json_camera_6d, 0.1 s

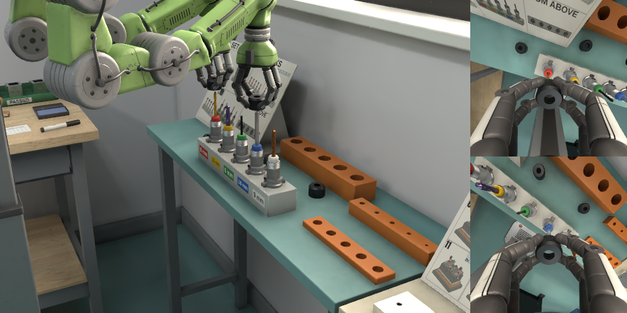R 52 -133 1352, 1 92 39, 91 16 -39, 17, tips 19 -15 146, 18 18 146, -18 18 145, -18 -18 146. L -58 -205 1560, 2 92 39, 69 27 -67, 12, tips 20 13 144, 18 -14 145, -18 -18 145, -18 19 146. Base. Camera 655, -1 -92 -39
{"right": {"position": [0.052, -0.133, 1.352], "rotation": [0.416, -0.360, 0.835, 0.909, 0.156, -0.386], "gripper": 0.017, "thumb": [0.019, -0.015, 0.146], "index": [0.018, 0.018, 0.146], "middle": [-0.018, 0.018, 0.145], "ring": [-0.018, -0.018, 0.146]}, "left": {"position": [-0.058, -0.205, 1.560], "rotation": [0.722, -0.284, 0.631, 0.692, 0.274, -0.668], "gripper": 0.012, "thumb": [0.020, 0.013, 0.144], "index": [0.018, -0.014, 0.145], "middle": [-0.018, -0.018, 0.145], "ring": [-0.018, 0.019, 0.146]}, "base": [0.000, 0.000, 0.000]}

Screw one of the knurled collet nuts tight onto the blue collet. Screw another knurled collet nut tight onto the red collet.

{"right": {"position": [0.052, -0.126, 1.355], "rotation": [0.417, -0.360, 0.835, 0.909, 0.156, -0.386], "gripper": 0.002, "thumb": [0.018, 0.006, 0.135], "index": [0.018, -0.016, 0.128], "middle": [-0.018, -0.014, 0.129], "ring": [-0.018, 0.015, 0.129]}, "left": {"position": [-0.058, -0.198, 1.564], "rotation": [0.719, -0.285, 0.634, 0.695, 0.273, -0.665], "gripper": 0.000, "thumb": [0.019, -0.006, 0.134], "index": [0.018, 0.016, 0.128], "middle": [-0.018, 0.014, 0.128], "ring": [-0.018, -0.014, 0.128]}, "base": [0.000, 0.000, 0.000]}
